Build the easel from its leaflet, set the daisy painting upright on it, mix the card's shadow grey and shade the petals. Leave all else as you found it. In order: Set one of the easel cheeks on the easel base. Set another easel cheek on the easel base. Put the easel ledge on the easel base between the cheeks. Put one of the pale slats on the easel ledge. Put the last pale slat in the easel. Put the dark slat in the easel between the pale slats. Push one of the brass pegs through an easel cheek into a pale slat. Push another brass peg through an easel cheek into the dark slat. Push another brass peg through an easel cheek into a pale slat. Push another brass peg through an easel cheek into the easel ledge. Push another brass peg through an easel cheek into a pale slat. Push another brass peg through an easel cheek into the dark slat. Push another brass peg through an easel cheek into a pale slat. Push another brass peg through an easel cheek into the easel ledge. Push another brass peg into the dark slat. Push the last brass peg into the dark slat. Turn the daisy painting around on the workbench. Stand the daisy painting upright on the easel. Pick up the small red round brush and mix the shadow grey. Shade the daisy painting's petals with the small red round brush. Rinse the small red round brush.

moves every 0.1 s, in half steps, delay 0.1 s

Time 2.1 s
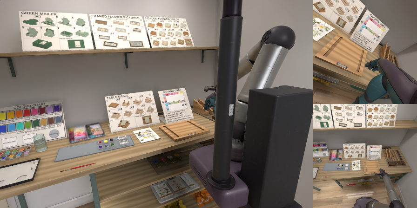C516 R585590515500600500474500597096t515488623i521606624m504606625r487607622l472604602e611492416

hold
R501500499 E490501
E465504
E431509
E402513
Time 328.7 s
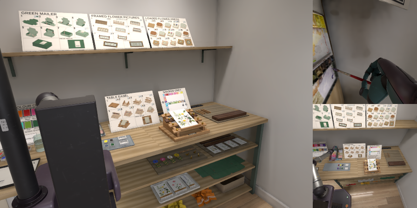C516 R360612592545555570436465569000t517535607i519552608m507544568r490542560l478540555e366549457

R470520577
R486514554
hold
Ri500498498m500500499
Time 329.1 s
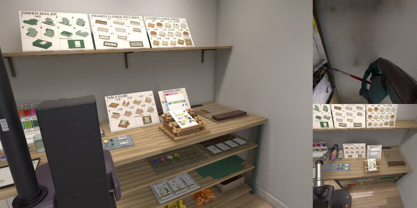C516 R355614604545555570436465569000t517535607i519552608m507544568r490542560l479540554e376561469

hold
Rm499500500l500500501
R502498498500498502500r499500501
hold
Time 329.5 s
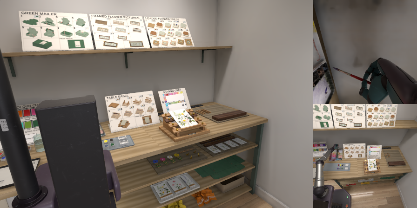C516 R355614604545555570436465568000t517535607i519553608m506544567r490542560l479540554e378562470

R501508494
R500522490
R499534487
R498534491
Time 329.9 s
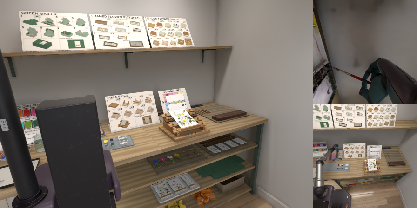C516 R355616603544556571436465568000t517535607i519553608m506544567r490542561l479540555e377562470

R503524497
R510510502
R518502504
R520500504
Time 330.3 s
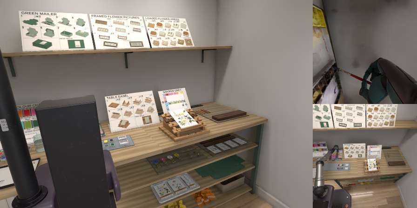C516 R355620603544556570436465568000t517535607i519553608m506544567r490542561l479540555e376566470

R512498501
R501498496
R490498492
R486498489
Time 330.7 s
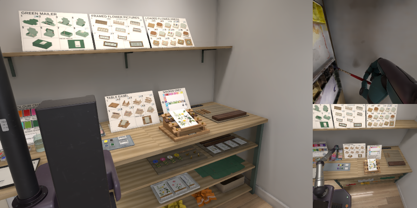C516 R356620604544556570436465568000t517535607i519553608m506544567r490542561l479540555e377566470

R493498492
R506498499
R516498503
R521498507
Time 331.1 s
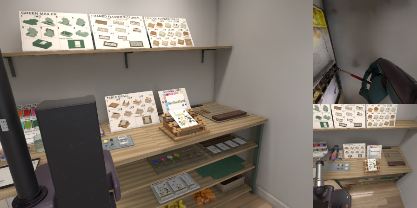C516 R355620603544556571436465568000t517535607i519553608m506544567r490542561l479540555e376566470

R516490503
R509478498
R502472484
R503474466
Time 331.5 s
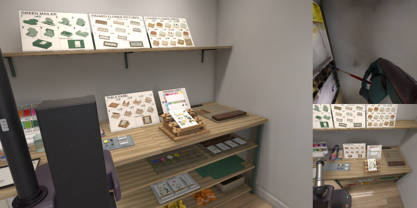C516 R357619604544556571436465568000t517535607i519553608m506544567r490542561l479540555e377565470

R508482465
R510488475
hold
hold
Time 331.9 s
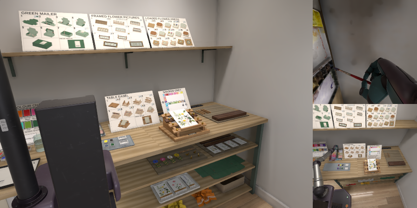C516 R357616599544555571436465568000t517535607i519553608m506544567r490542561l479540555e371561465

hold
hold
hold
R503498497
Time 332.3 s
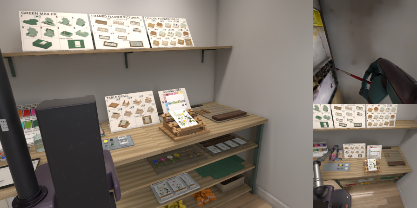C516 R357616599544556571436465568000t517535607i519553608m506544567r490542561l479540555e370560464

R503498495
hold
hold
hold
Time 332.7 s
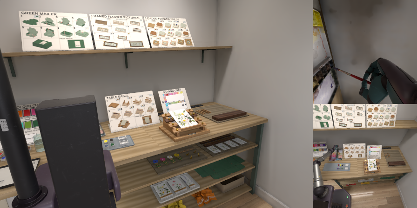C516 R357616599544556571436465568000t517535607i519553608m506544567r490542561l479540555e370560464

R503508497498500498500
R499516496499500496500
R497524493
R499524496
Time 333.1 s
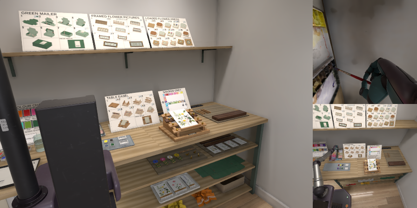C516 R357618599545555570435466568000t517535607i519553608m506544567r490542561l479540555e370561464

R504518499
R512508503
R520502504t501503499
R518500504
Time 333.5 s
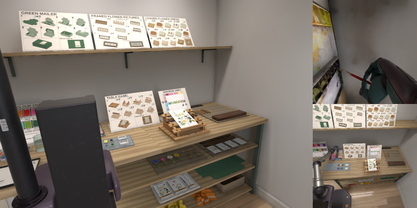C516 R357621599545555570435466568000t517535607i519553608m506544567r490542561l479540555e370563465

R508498500
R497498495
R488498491
R488498489
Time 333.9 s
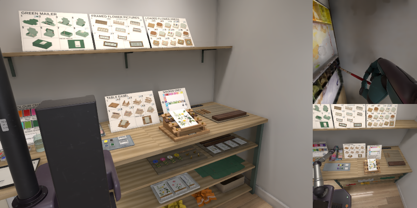C516 R358621599545555570435466568000t518536607i519553608m506544567r490542561l479540555e370564465

R497498493
R510498500
R517498506
R521496507
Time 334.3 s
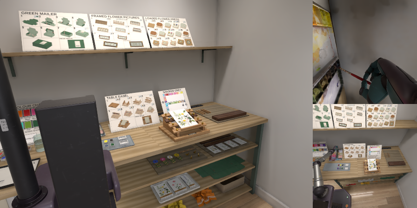C516 R357621599545555570435466568000t518536607i519553608m506544568r490542561l479540555e370563464

R514486503
R502476500
R486472509
R477478520
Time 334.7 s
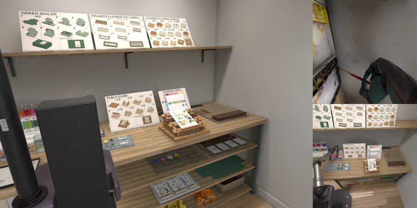C516 R358618600545555570435466568000t518536607i519553608m506544568r490542561l479540555e371563465

R483484521
R495490513
hold
hold
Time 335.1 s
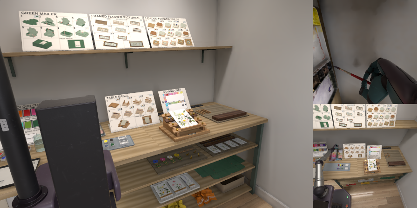C516 R356616603545555570435466568000t518536607i519553608m506544568r490542561l479540555e376562469

hold
R500506492503502497500
R497512487505502495500
R493522486505502495500
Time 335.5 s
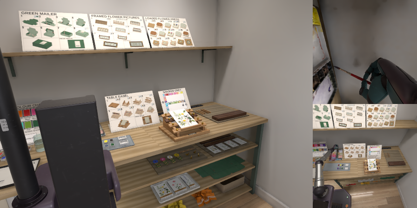C516 R355616603546554570435466568000t518536607i519553608m506544568r490542561l479540555e376562469

R496524491
R505518497
R514508503
R517500506
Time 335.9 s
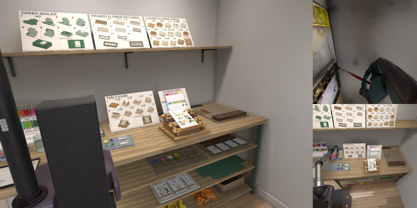C516 R355620602548552571435466568000t518536607i519553608m506544568r490542561l479540555e374566468

R517498506
R508498500
R497498493t500503498i501498499
R488498489
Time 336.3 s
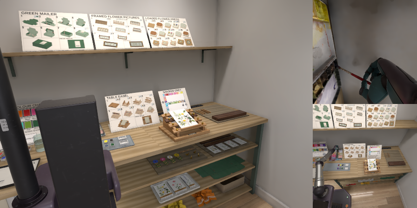C516 R357620603548552571435466568000t518536607i519553608m506544568r490542561l479540555e375566469

R486496489
R497498495
R508498502
R519498506
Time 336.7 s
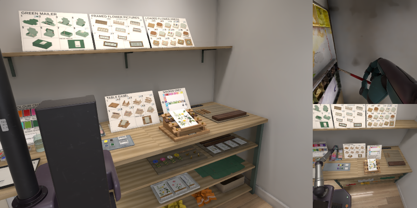C516 R354620601547552571435466568000t518536606i520553608m506544568r490542561l479540555e374566468

R521496507
R514486503
R505472497
R500456484
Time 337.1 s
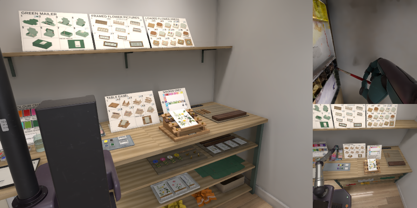C516 R357619603548552571435466568000t518536606i520553608m506544568r490542561l479540555e375566469

R499448469
R512456445e449442446
R526474422e441438432
R541490400500502500500e447428425
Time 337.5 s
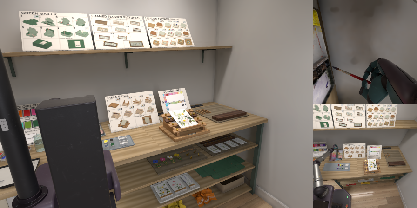C516 R356612599547552571435466568000t518536606i520553608m506544568r490542561l479540555e370559464

R548496388e467414429
R551498380e485404437
R550500376498500500500e497406442
R548502376e502414443
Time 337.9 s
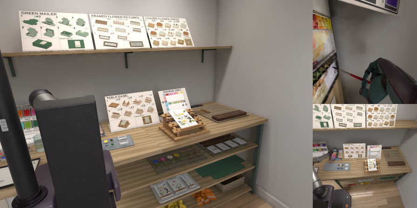C516 R364611579548552571435466568000t518536606i520553608m506544568r490542561l479540555e363544451

R546502375i500497499e504424444
R546502375r500500499e504432444
R546500375i500497498l500500499e504440444
R545504381e505452450
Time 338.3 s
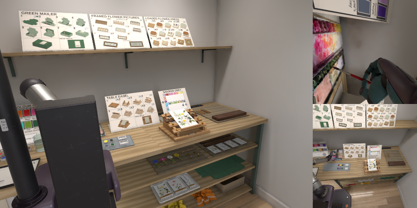C516 R372611557547552571435466568000t518536606i519553609m506544568r490542560l479540555e364530441

R542514395e501466459
R532518421
R520512455
R510504482
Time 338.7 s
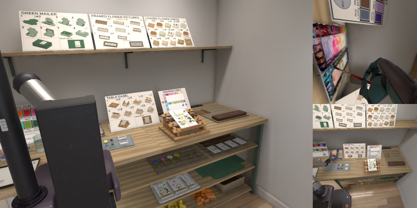C516 R378613540547552571435467568000t518536606i519553608m506544568r490541560l478540554e364523434

R505500495
hold
hold
hold
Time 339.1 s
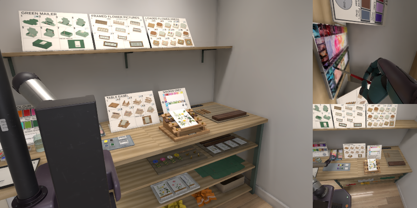C516 R378614539548552571435467568000t518536606i519553608m506544568r490541560l478540554e364522433

hold
R502500500
hold
hold
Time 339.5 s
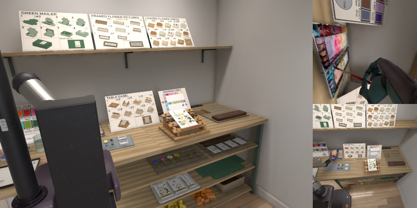C516 R378614539548552571435467568000t518536606i519553608m506544568r490541560l478540554e364522433

R502498500
hold
hold
R501512506502502502500
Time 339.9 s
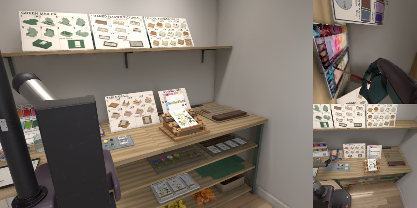C516 R378614539548552571435467568000t518536606i519553608m506544568r490541560l478540554e364522433

R501526515501502504500
R498536516
R500532510
R502520498
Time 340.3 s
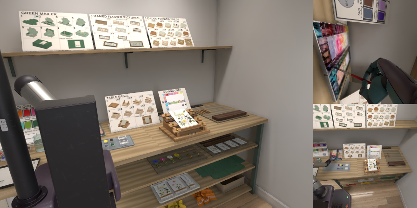C516 R378618541548552571436466569000t518536606i519553608m506544568r490542560l478540554e363526436

R508508490
R509500486
R509498486
R504500493
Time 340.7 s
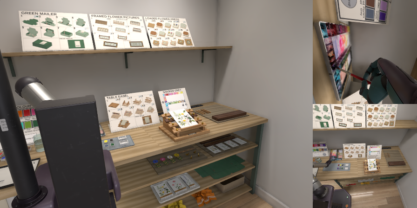C516 R378620540547553571436465569000t518536606i519553608m506544568r490542560l478540554e363527437

R499500504e494508499
R495500513
R495498515
R501498506
